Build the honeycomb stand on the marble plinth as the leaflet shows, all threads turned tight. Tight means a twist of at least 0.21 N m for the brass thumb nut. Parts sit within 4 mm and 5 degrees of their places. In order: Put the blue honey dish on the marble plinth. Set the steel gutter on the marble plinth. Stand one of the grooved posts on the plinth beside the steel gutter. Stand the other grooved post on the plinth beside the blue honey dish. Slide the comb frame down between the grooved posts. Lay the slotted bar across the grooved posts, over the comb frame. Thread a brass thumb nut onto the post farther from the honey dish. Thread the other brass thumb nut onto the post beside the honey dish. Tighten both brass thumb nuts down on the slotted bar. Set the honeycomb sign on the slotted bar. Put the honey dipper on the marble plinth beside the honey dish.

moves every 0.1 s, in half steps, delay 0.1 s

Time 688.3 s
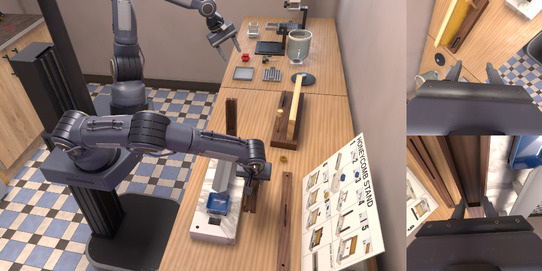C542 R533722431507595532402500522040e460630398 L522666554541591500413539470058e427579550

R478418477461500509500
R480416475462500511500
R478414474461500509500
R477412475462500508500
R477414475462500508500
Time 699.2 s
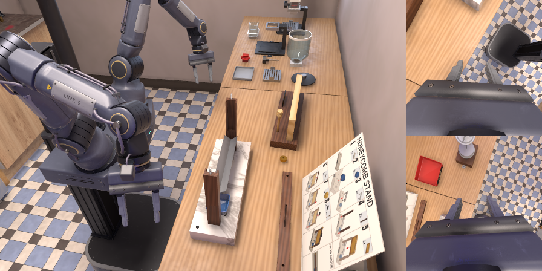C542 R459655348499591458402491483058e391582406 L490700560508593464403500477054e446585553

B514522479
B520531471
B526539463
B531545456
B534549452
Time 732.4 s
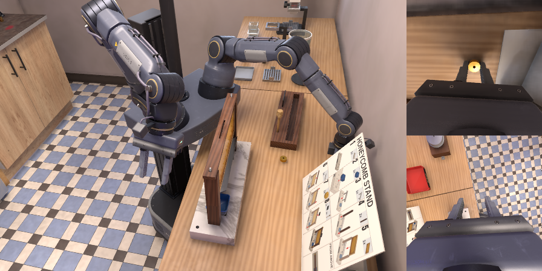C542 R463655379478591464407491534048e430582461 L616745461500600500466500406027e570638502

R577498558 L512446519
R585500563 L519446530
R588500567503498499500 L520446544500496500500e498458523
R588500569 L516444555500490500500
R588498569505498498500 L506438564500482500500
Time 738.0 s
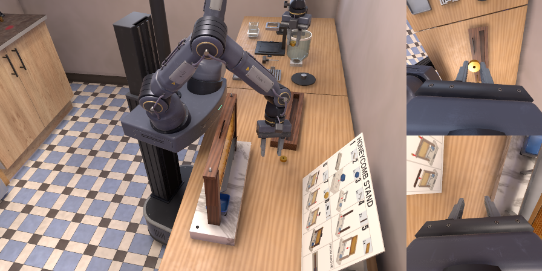C542 R550713453495598479400494495048e499599455 L588667573499600500588500452027e516580584

R531532542511494498500
R543542557514492498500
R552552572518490496500
R556556577518490496500
R551550570518490496500
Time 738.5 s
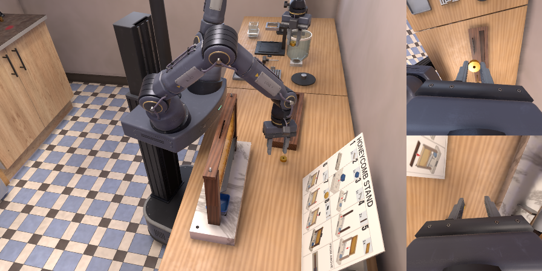C542 R561724467498599490401497488048e511610456 L588667573500600500588500452027e516580584

R541540556514492498500
R528528540511494498500
R517516524
R506506509504500498500
R499502504
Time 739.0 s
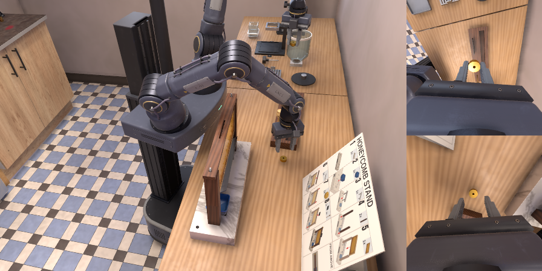C542 R569732478499600499402499483048e517618457 L588667573499600500588500452027e516580584

R497500500
hold
hold
R498510499
R497524500500498500500
R497542500
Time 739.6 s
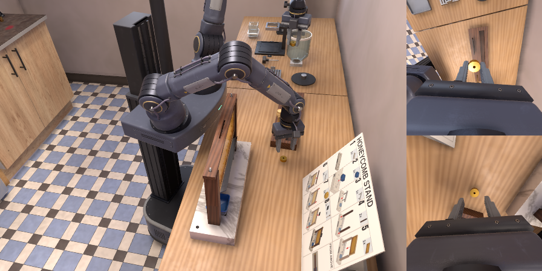C542 R569733478500600500401500483048e518619457 L588667573499600500588500452027e516580584

R497550500
R497552500
R497544500
R497532500
R497520500
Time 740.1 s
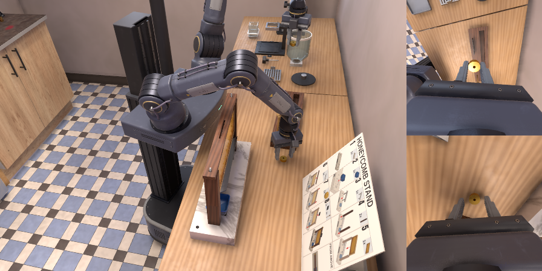C542 R569745479500600500402500482048e522627458 L588667573499600500588500452027e516580584

R498508499
R498502499
hold
R497498500501500498471
hold
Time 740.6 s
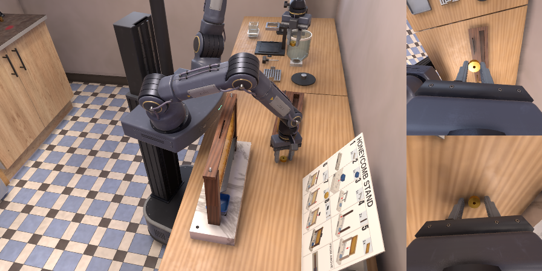C542 R569748479500600500402500482048e523629458 L588667573499600500588500452027e516580584

R498498499500500500500
hold
hold
hold
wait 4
R497490500 L485496487
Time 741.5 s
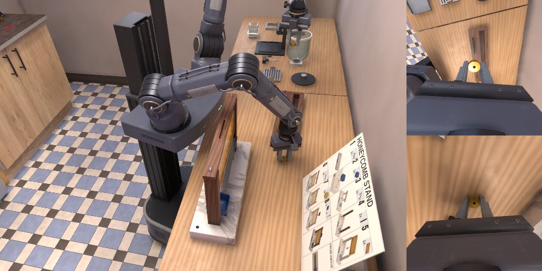C542 R569748479500600500402500482027e523629458 L588667573499600500588500452027e516580584

R497478500 L472494470500498500500
R496462499 L454490448500494500500
R493448495 L442488434500492500500
R488430489500498500500 L429486420500492500500
R482416480 L424486414500492500500
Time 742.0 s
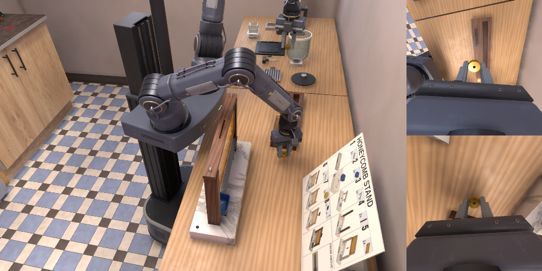C542 R568737478500600500402500482027e519621456 L577665560500600500590500456027e511581594

R475406473500498500500 L422486410500492500500
R470402469500498500500 L422486410499492502500
R467396467 L421486407499492502500
R467396464500498500500 L422486410500490500500
R467392464500496500500 L420486409500490500500
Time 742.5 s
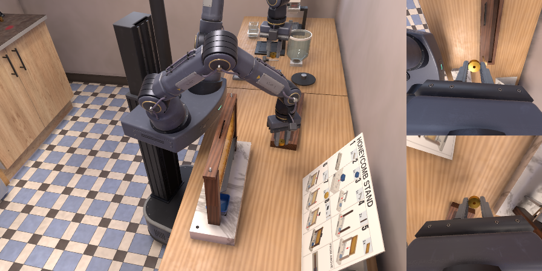C542 R562715471500600500402500480027e507608451 L560662539499600500592501462027e510581596

R464394464 L420486409498492499500
R466396466 L422486410497492500500
R467394464499498502500 L420486409499490502500e480486439
R467394464500496503500 L423486411499490502500e473486431
R467396464 L425486409500492500500e471490430
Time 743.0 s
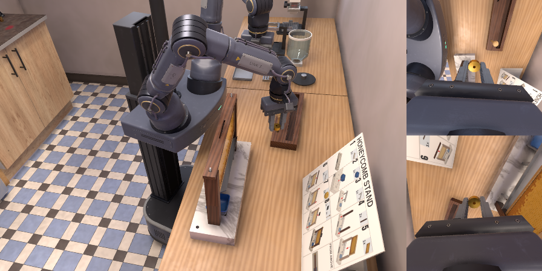C542 R554688462500600500403500478027e487594447 L540659516500600500595500470027e508578585

R467396467500498500500 L423486411498492499500e471494430
R466396466500498500500 L424488414500492500500
R462404461500496500500 L431494421499492502500
R455420453 L441502431499494502500
R446448442500498500500 L461512455497496500500
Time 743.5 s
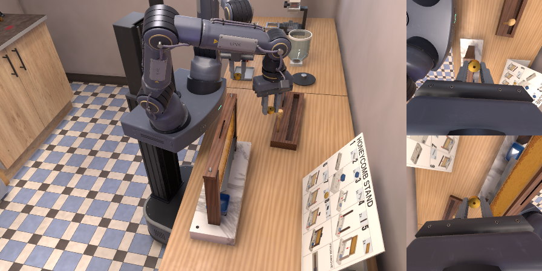C542 R545662452500600500403500475027e470587448 L521657494500600501597501476027e500577567

R435464432500498500500 L475518473
R430484426499498502500 L490516490
R425492422499496502500 L497510498500498500500
R422496417 L499506502
R422498417
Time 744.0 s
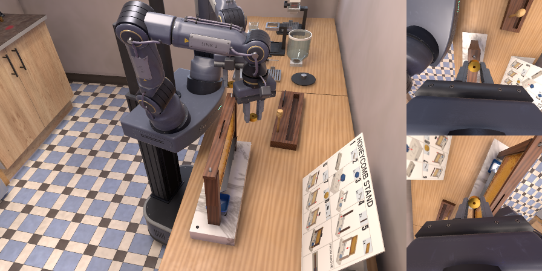C542 R526656430500600501404500472027e451584449 L517661488500600500598501479027e497577560

R423498418498498499500
R423498418
R422498417499496502500
R425500419
R434504431
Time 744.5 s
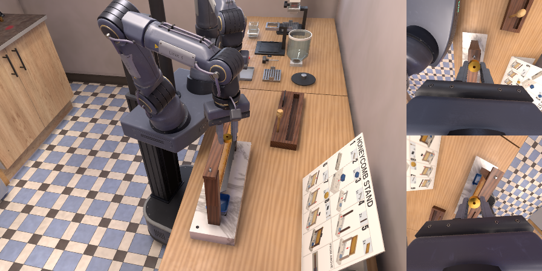C542 R508656411500600500404500470027e443583452 L517661488500600500598500479027e497577560

R445512443498498499500
R462518463
R478520479
R490516493
R497510500
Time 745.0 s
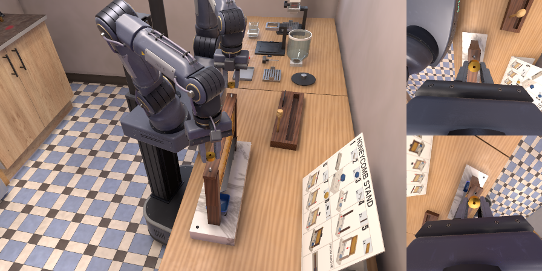C542 R497661399500600500405500469027e442583451 L517661488500600500598500479027e497577560

hold
R499500504
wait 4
L499498504
R501496506 L500498507
L501500508
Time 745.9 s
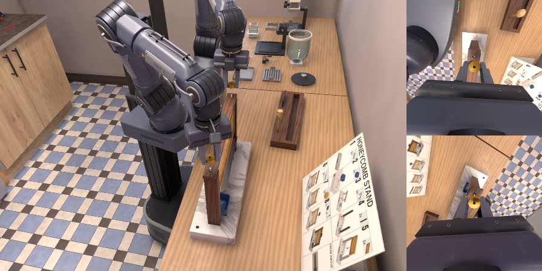C542 R497661399500600500405500469027e442583451 L517661488500600500598500479027e497577560

hold
R499498504
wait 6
R498500503 L498502503
R495506504 L498506503498500499500
R495514504 L497514505
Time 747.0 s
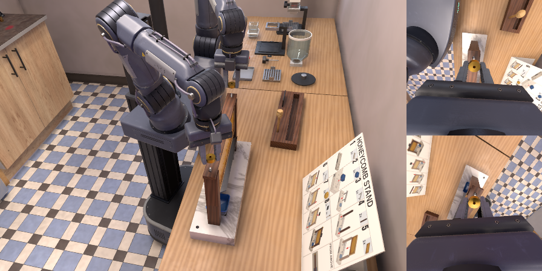C542 R497662399500600500405500469027e442583451 L517662489500600500598500479027e497577560

R496518502 L497520505
R498522503 L498522503
R498522503 L499520502
R498518503 L499516504
R499514502 L499512504
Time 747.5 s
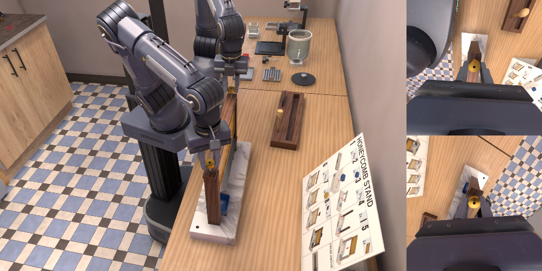C542 R497667399500600500405500469027e442584450 L517667489500600500598500479027e497578559

R499508504 L499508504
R499504504 L498506503
hold
hold
hold
R499502502 L500502503
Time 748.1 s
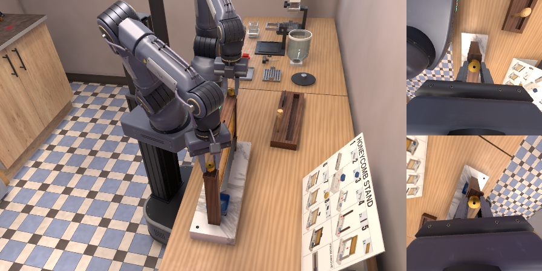C542 R497670399500600500405500469027e443584450 L517669489500600500598500479027e496578558

R499506502500508500500 L500506503500508500500
R499506504500544500500 L499506504500544500500
R499502504500584500500 L498502503500584500500
R499498504500608500500 L499500504500606500500
R499498502500612500500 L499498502500610500500
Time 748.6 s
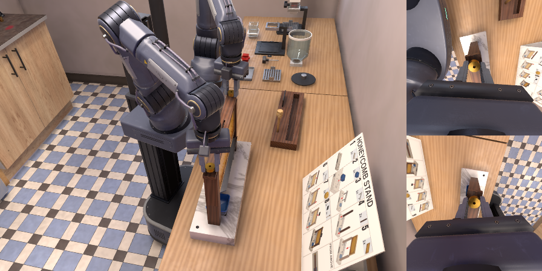C542 R497671399500600500400500508027e444584450 L517670489500600500582500442027e499578558

R499498502500612500500 L500498503500612500500
R498498503500612500500 L500498503500612500500
R499498504499612502500 L499498504500612500500
R499498504499612502500 L498498503498612499500
R498498503499614502500 L499498502498614499500
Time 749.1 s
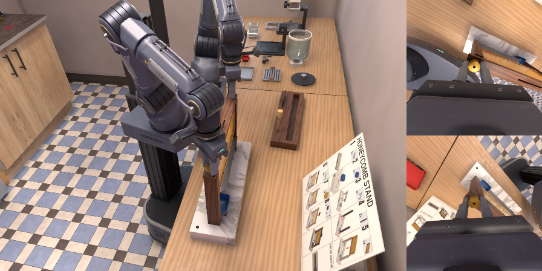C542 R497671399500600500452500588027e444584450 L517670489500600500498500400027e506578559

R498498503500614500500 L499498502500614500500
R499498502500610500500 L499498502500610500500
R499498502500610500500 L499498502498610499500
R498498503499614502500 L500498503498614499500
R498498503497610500500 L499498502498612499500e515504503
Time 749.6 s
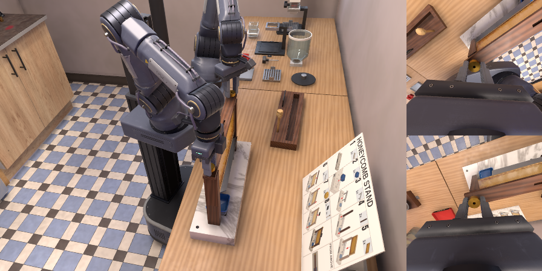C542 R497671399500600500548500588027e445583450 L517670489500600500414500448027e513579560

R498498503497610500500 L499498502500610500500
R498498503500614500500 L499498502500614500500
R500498503500612500500 L499498502498612499500
R500498503500612500500 L499498502498614499500
R499498504500612500500 L499498502498612499500
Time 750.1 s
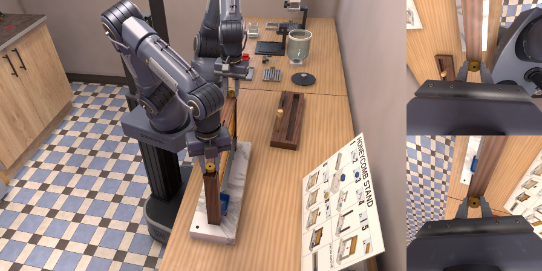C542 R497671399500600500600500499027e445583451 L517670489500600500414500552027e519580561

R498498503500614500500 L499498502498612499500
R498498503500614500500 L499498502498612499500
R498498503500612500500 L499498502498612499500
R498498503500612500500 L499498502498614499500
R500498503500610500500 L499498502498610499500
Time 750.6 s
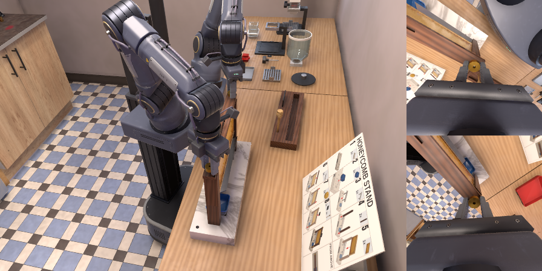C542 R497671399500600500562500421027e446583452 L517670489500600500487500599027e524582561

R500498503499612502500 L499498504498610499500
R499498502500612500500 L499498504498610499500
R498498503500612500500 L498498503500612500500e519508501
R498498503500604500500 L499498502500606500500
R499498502500566500500 L499498502500568500500
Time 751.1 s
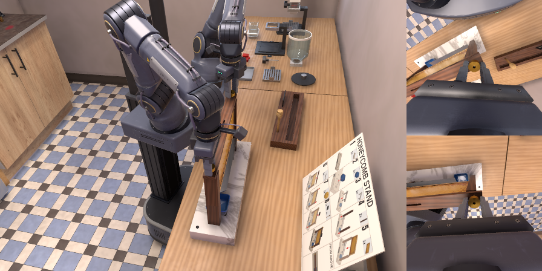C542 R497671399500600500469500405027e447583452 L517670489500600500575500566027e530584561

R499498502500528500500
L498498503500504500500
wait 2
R499498504500502500510 L499498504500500500510
R499498504499502502508 L500498503500500500508
hold
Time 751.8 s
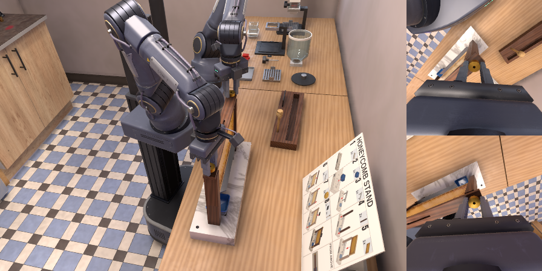C542 R497671399500600500449500414027e447583452 L517670489500600500587500548027e532585561

hold
L498498503
hold
hold
R499498502
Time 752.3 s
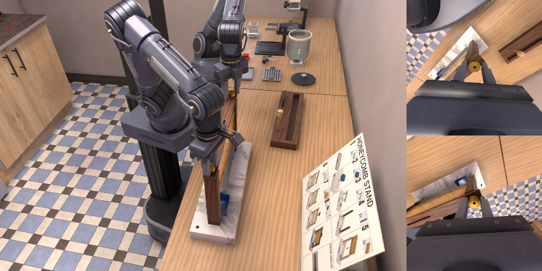C542 R497671399500600500449500414035e447583452 L517670489500600500587500548035e532585561

R499498502498492499500 L499498502500492500500
R499498502500456500500 L499498502500456500500
R498498503500416500500 L500500503498416499500
R498500503500394500500 L500500503498394499500
R498498503500390500500 L499498504499392502500
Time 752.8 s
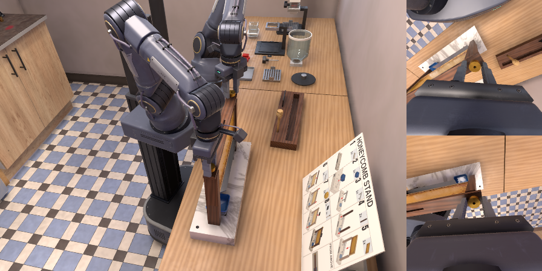C542 R497671399500600500485500401035e446583452 L517670489501600500563500578035e528584561

R500498503500386500500 L498498503499388502500
R500498503500388500500 L498498503500388500500
R499498502500392500500 L499498502500390500500
R498498503500390500500 L499498502500388500500
R500498503500388500500 L500500503500388500500
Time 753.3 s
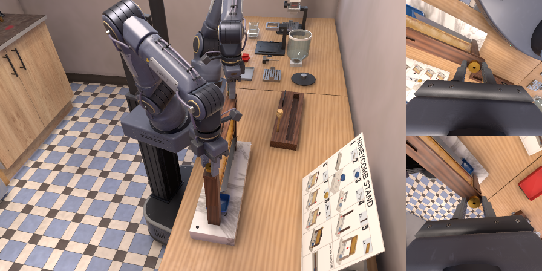C542 R497671399500600500567500426035e446583452 L517670489500600500480500598035e524582562

R500498503500386500500 L498500503500388500500
R500498503500390500500 L499500504500392500500
R498498503500390500500 L499498504500390500500
R498498503500390500500 L500498503500390500500
R498498503500390500500 L499498502500390500500
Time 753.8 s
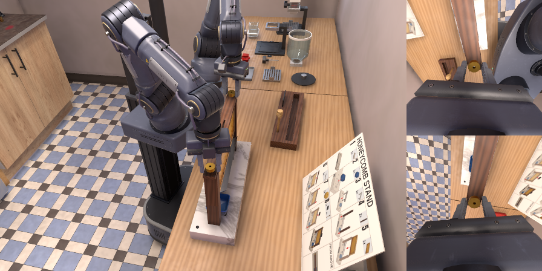C542 R497671399500600500597500524035e445583451 L517670489500600500404500529035e518580561

R499498502500388500500 L499500502500388500500e471492496
R500498503499390502500 L498500503500390500500
R498498503499388502500 L498498503498388499500
R499498504500388500500 L499498504498388499500
R499498502500388500500 L500498503499390502500
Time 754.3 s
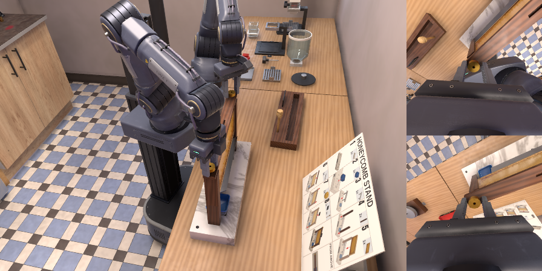C542 R497671399500600500542500591035e445583451 L517670489500600500418500443035e512579560

R500498503500388500500 L500500503499390502500
R499498502500388500500 L499500502500388500500
R498498503500390500500 L498500503500388500500
R498498503500390500500 L498498503500390500500
R499498504500390500500 L499498504500390500500
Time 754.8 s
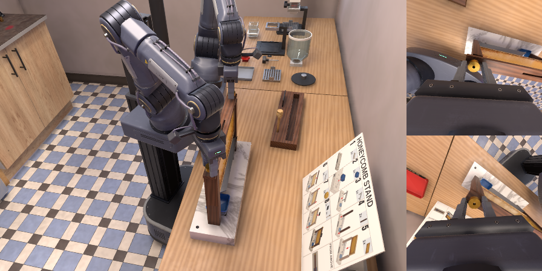C542 R497671399500600500448500585035e444584450 L517670489500600500502500400035e506578559

R500498503500388500500 L499498504500388500500
R500498503498390499500 L499498504498392499500
R499498502498390499500 L499500504498392499500
R498498503500396500500 L498500503499396502500
R499498504500434500500 L499500502499432502500
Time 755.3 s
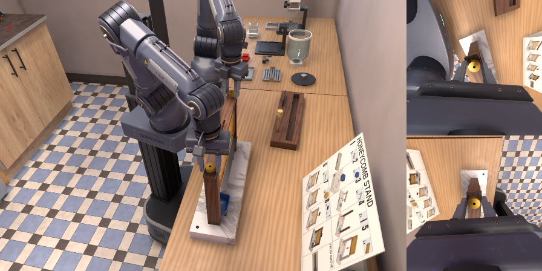C542 R497671399500600500400500504035e444584450 L517670489501600500584499445035e500578558

R500498503500472500500
hold
R498498503500500500484 L499498504500500500484
hold
hold
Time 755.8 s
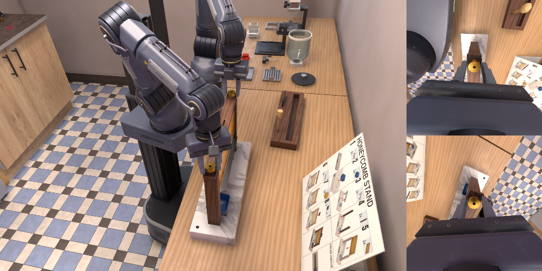C542 R497671399500600500403500474035e444584449 L517670489500600500596500473035e498578558

hold
hold
hold
R500498503500508500500 L498498503500508500500
R500498503500546500500 L498498503500546500500
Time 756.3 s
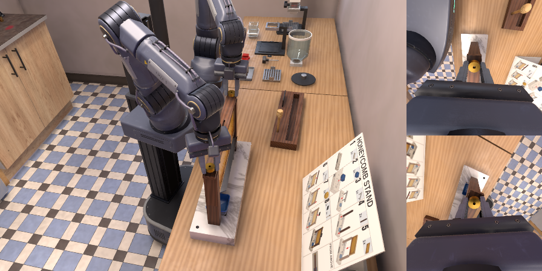C542 R497671399500600500403500474027e444584449 L517670489500600500596500473027e498578558

R498498503500586500500 L499498502498586499500
R498498503498608499500 L500498503498608499500e521500505
R499498504498612499500 L500498503500614500500
R500498503500610500500 L499498502501614498500
R499498502500614500500 L499498502500616497500
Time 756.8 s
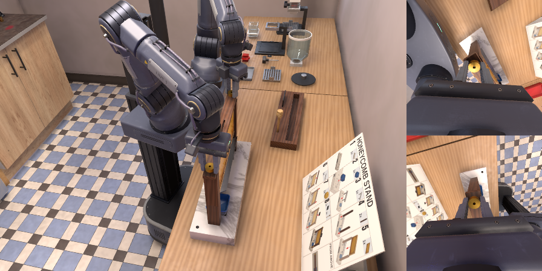C542 R497671399500600500409500542027e444584450 L517670489500600500556500417027e502578559

R498498503500616500500 L498498503498616499500
R498496503498616499490 L499498504500616500500
R498498503499612502500 L498498503500612500500
R499498502500614500500 L498498503500616500500
R499498502500614500500 L499498504500616500500
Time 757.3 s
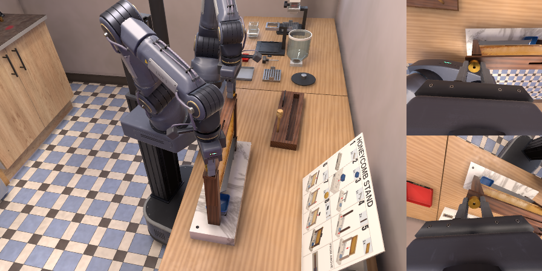C542 R497671399500600500487500599027e445583450 L517670489500600500460500408027e509578560

R499498502499614502500 L499498504500614500500
R499498502499614502500 L500498503500614500500
R498498503499614502500 L499498502500614500500
R498498503497614500500 L499498502500616500500
R498498503497614500500 L498498503500616500500
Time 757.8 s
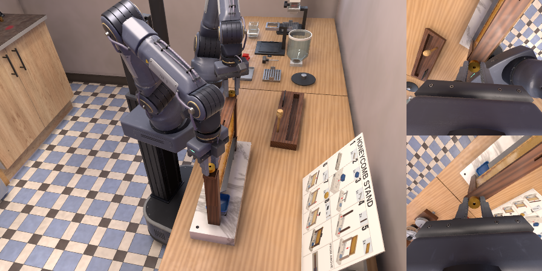C542 R497671399500600500582500557027e445583451 L517670489500600500400500496027e517580561

R498498503500614500500 L498498503500616500500
R499498502500612500500 L498498503498612499500
R499498502500614500500 L499498502500614500500
R498498503500614500500 L500498503500614500500e517506500
R498498503500614500500 L500498503500616500500
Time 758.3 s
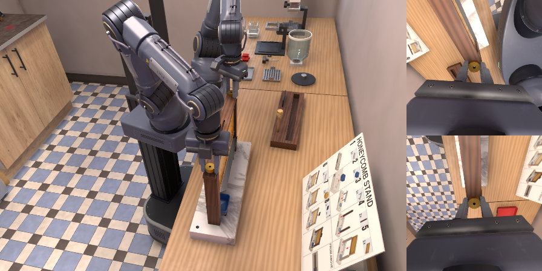C542 R497671399500600500592500461027e446583451 L517670489500600500444500583027e523581561

R499498504500614500500 L498498503498614499500
R500498503500612500500 L499498502498612499500
R500498503500616500500 L499498502498616499500
R498498503500614500500 L499498502500614500500
R498498503500606500500 L499498502500614500500
